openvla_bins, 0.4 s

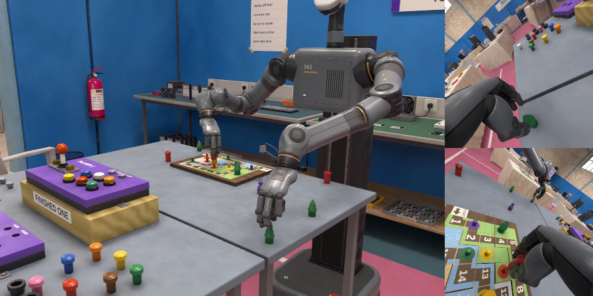R -32 16 1656, 0 97 23, 21 22 -95, 15, tips 17 29 123, 25 59 124, 6 61 125, -13 42 56. L 122 183 1071, -2 97 23, 49 -19 85, 35, tips 17 -21 124, 26 -72 125, 6 -72 125, -13 -40 67. Base. Camera 511, 0 -97 -25

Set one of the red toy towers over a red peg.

129 131 134 128 128 128 2 128 128 128 128 128 128 128 128 128 128 128 128 128 128 128 128 128 128 92 128 128 128 128 128 128 128 128 128 128 128 128 128 128 128
